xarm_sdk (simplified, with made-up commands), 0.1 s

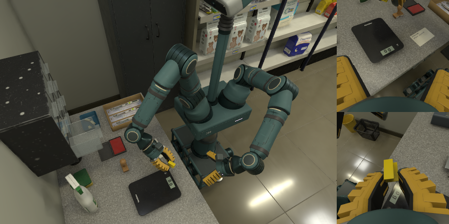R 348 -457 1145, 64 45 -62, 57 -82 -1, 17. L 428 -321 1129, -53 -63 -57, -77 64 0, 87. Camera 758 -653 1990, -59 29 -75, 44 90 0
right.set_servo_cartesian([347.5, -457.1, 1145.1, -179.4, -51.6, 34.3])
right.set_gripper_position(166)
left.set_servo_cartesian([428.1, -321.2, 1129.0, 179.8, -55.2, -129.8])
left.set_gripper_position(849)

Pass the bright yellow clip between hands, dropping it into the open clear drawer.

right.set_servo_cartesian([339.5, -477.4, 1170.6, -179.3, -50.9, 24.5])
right.set_gripper_position(120)
left.set_servo_cartesian([435.6, -298.5, 1131.8, 179.6, -55.2, -129.8])
left.set_gripper_position(850)
